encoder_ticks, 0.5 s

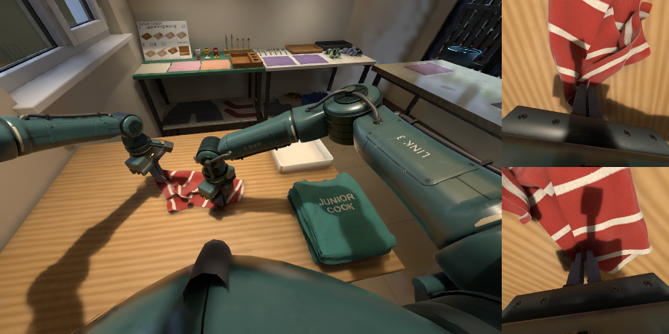R joints 89 5 -114 82 -87 66 28, 446 23 820, 0 0 -100, 75 -66 0, 7. L joints 95 30 -122 68 111 -64 96, 560 224 844, -2 -7 -100, -91 42 -1, 2. Torso joints 387. Base. Head -10 46. Camera 108 -14 1316, 68 -12 -72, -17 -99 0
3064,2106,748,2977,1057,2798,2361,7,3127,2395,662,2825,3306,1322,3141,2,387,0,0,2048,1935,2572

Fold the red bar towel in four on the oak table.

3067,2111,750,2976,1061,2802,2354,8,3128,2395,662,2826,3306,1322,3142,1,387,0,0,2048,1935,2573
